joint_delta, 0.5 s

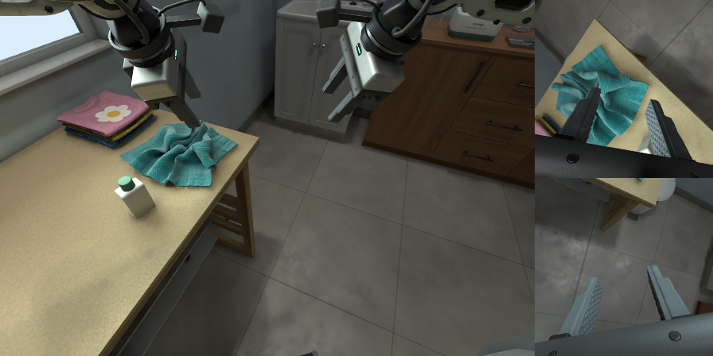R joints 112 60 -101 114 -89 70 -31, 474 -212 234, 39 20 -90, 92 -11 38, 50. L joints 115 25 -107 96 -83 62 -29, 510 32 233, 34 -22 -91, -92 12 -37, 50. Torso joints 391. Base. Head -12 48. Camera 118 -16 463, 66 -14 -74, -21 -98 0

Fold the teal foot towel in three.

R500500500501499500501500 B568510655
